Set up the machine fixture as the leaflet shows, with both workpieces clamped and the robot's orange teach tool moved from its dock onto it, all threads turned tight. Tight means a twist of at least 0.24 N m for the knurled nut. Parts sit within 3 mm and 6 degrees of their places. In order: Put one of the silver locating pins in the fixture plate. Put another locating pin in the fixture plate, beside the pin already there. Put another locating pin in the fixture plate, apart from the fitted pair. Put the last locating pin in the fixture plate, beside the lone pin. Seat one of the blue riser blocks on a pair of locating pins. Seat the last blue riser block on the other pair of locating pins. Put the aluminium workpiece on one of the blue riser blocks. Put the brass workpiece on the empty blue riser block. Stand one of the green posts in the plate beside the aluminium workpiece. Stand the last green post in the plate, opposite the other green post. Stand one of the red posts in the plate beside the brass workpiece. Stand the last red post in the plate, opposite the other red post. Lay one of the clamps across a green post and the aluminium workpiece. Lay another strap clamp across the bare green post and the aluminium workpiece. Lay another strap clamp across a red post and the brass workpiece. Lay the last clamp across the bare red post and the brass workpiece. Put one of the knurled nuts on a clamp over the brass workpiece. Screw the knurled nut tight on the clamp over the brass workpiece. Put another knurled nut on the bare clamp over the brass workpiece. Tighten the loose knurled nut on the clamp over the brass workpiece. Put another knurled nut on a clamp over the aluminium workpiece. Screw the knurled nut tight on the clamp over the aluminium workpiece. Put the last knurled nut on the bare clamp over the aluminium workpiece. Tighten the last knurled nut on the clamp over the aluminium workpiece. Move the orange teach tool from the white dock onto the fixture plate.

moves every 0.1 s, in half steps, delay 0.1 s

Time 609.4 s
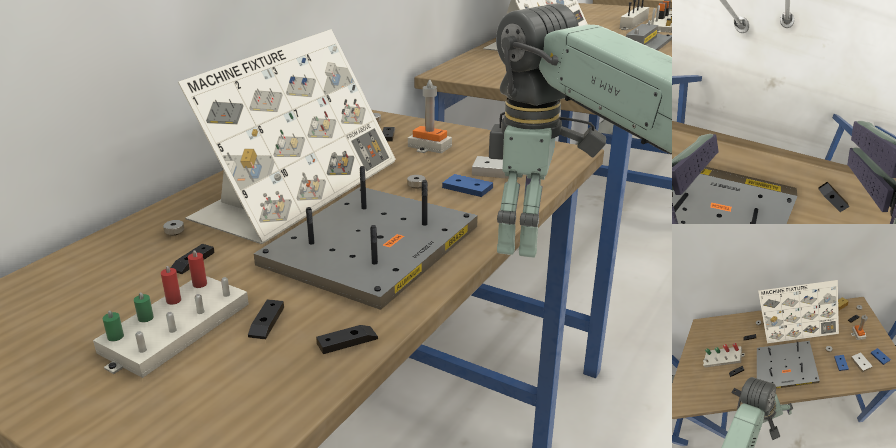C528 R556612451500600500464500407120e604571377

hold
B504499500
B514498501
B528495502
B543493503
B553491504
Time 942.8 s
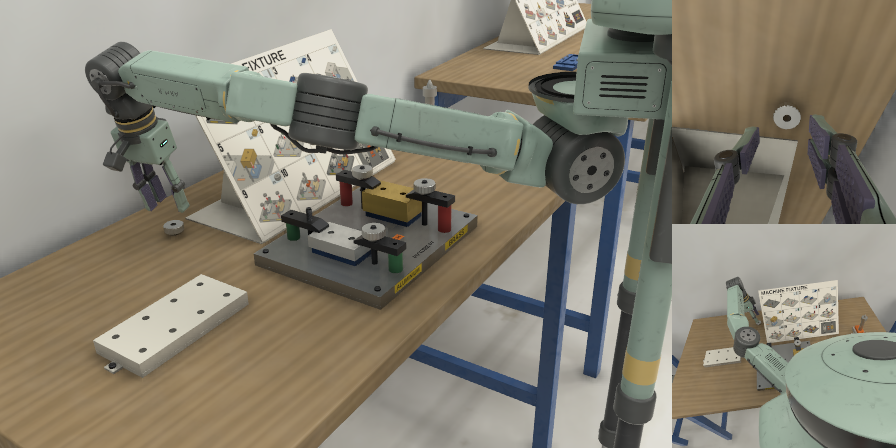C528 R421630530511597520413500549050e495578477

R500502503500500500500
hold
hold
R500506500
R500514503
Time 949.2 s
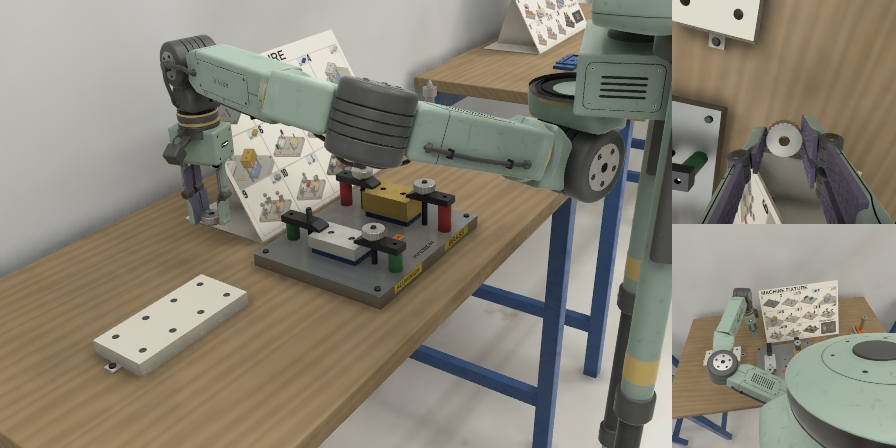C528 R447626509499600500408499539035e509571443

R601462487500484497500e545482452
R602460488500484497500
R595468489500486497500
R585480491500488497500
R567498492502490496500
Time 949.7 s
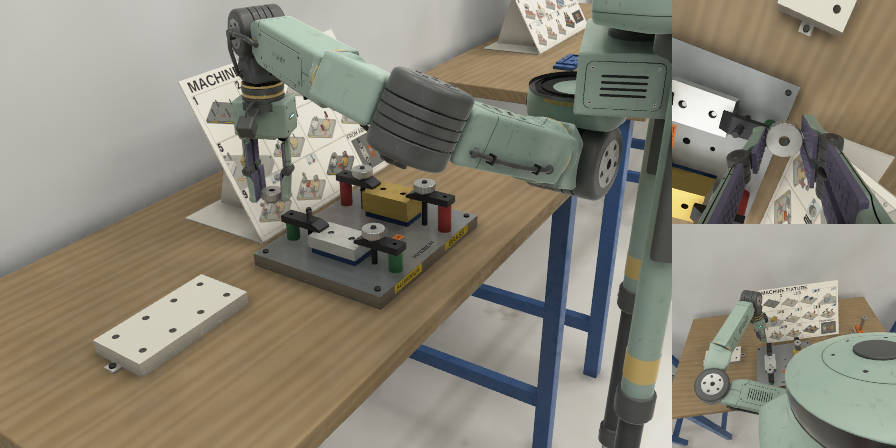C528 R472616506498600500404498527035e522566430

R552512494502492496500e516516476
R533518496e498534483
R517516498e490532493
R506508500e494516497
Re497506500
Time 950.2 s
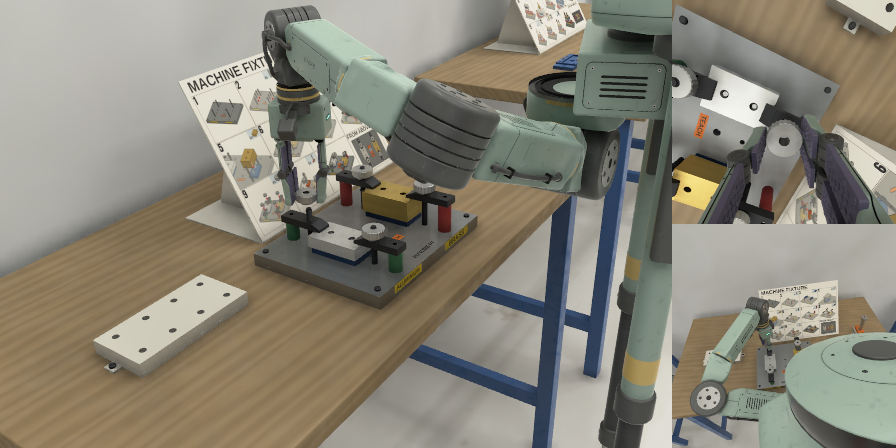C528 R484618504500600500402500521035e526569425

hold
R500500500
hold
R499504499
R499508499
R501510499
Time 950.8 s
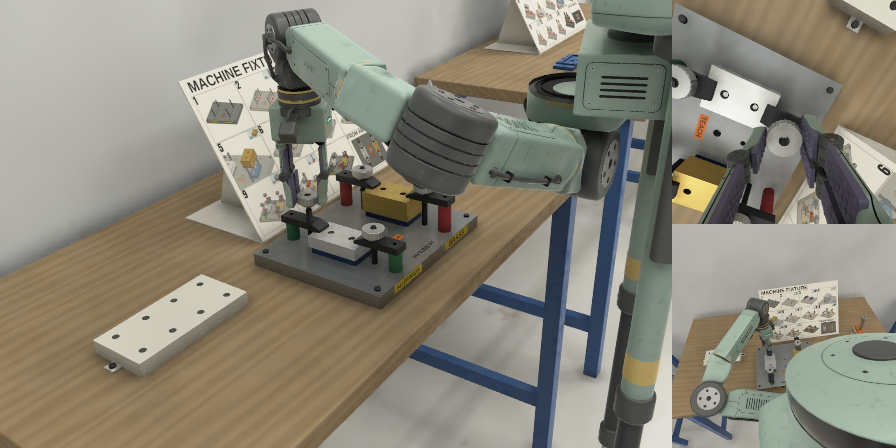C528 R484619504500600500402500521035e525570425

R501510499
R500512500
R500512500
R500510500
R500510500
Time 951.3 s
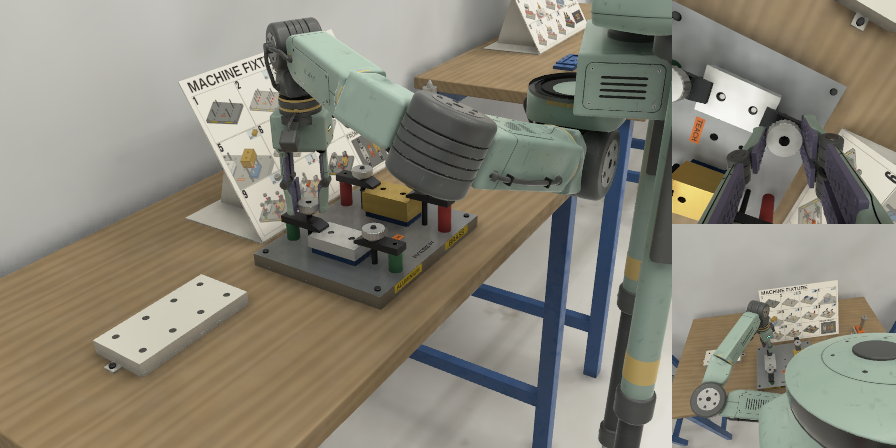C528 R484622504500600500402500522035e525571424

R500510500
R500510500
R500506500
R500500500
hold
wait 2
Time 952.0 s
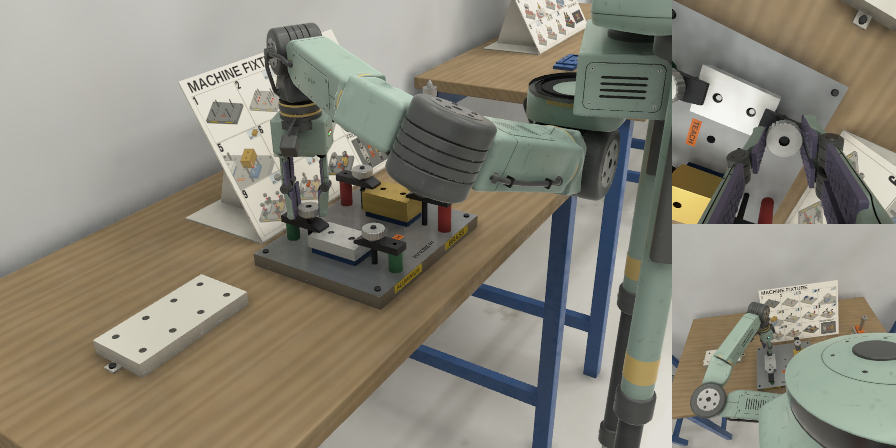C528 R484624504500600500402500522035e525572424

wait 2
R500500500500534500500
R500500500500570500500
R500500500500596500500
R500500500500610500500
R500500500500614500500e492518500
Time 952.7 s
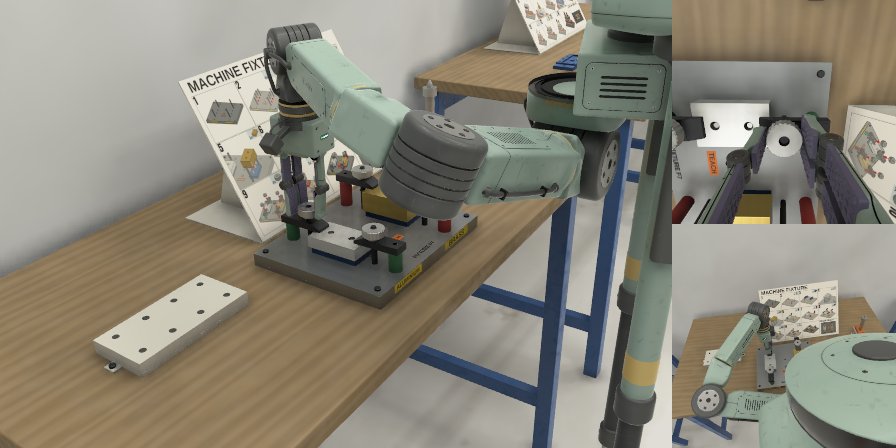C528 R484624504500600500425500566035e523576424

R500500500500618500500
R500500500500616500500e503494500
R500500500500616500500
R501500499500616500500e501500499
R501500499500616500500e500502500
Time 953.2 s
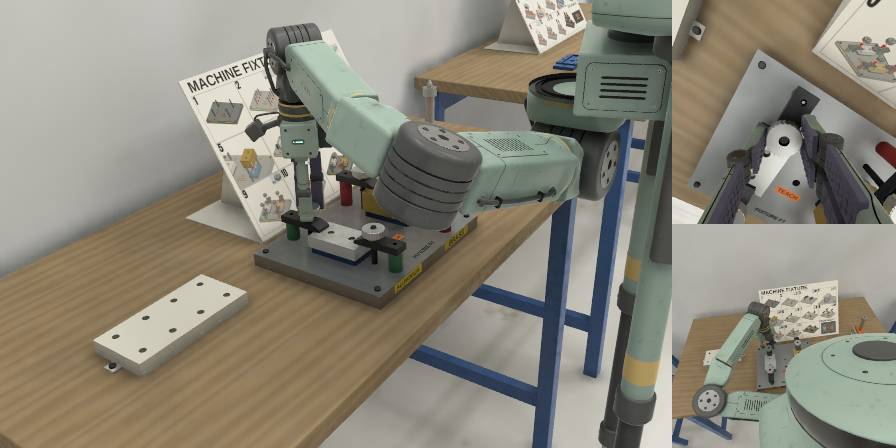C528 R484624504500600500520500598035e522579424

R501500499500616500500e503492500
R501500499500618500500e501500499
R501500499500616500500e503494500
R501500499500616500500e500502500
R501500499499616499500e496506501
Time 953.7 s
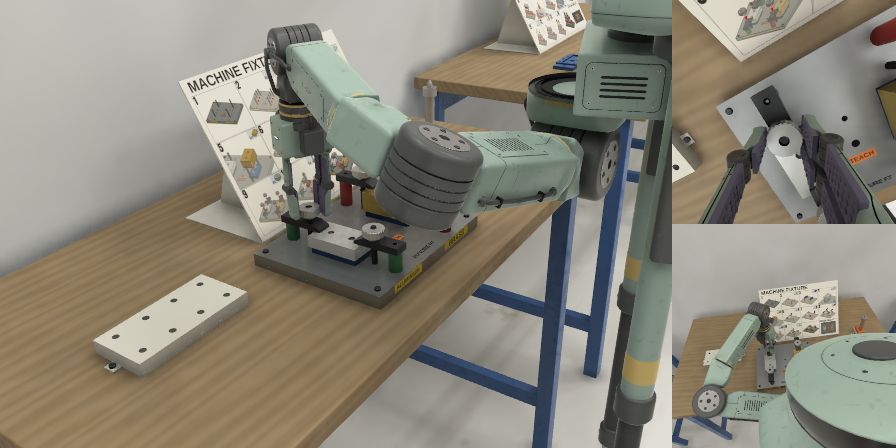C528 R484624504500600501597500523035e522579423

R501500499497618500500e499500501
R501500499499614501500e500500500
R500500497500614500500e503494500
R500500497500616500500e500500500
R500500497500618500500e503494500
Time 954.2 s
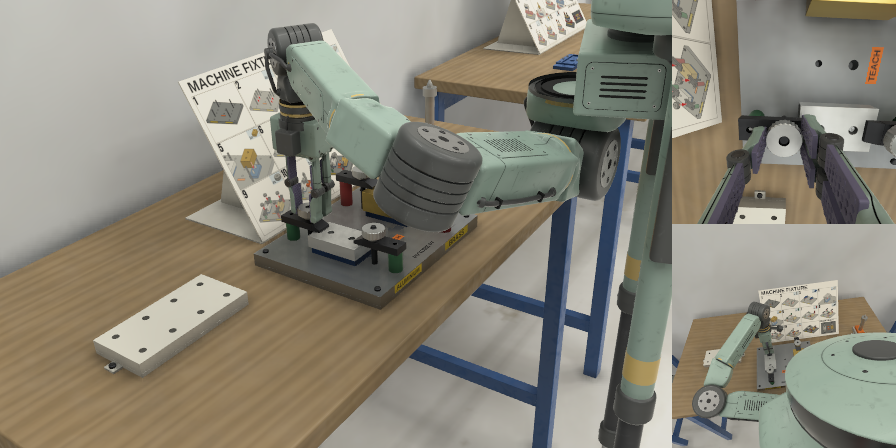C528 R484624504500600500576500435035e522580424

R499500499499616499500
R499500499499616501500e501496501
R499500499499618501500e500502500
R499500499499614501500e504490499
R499500499500606500500e500498500
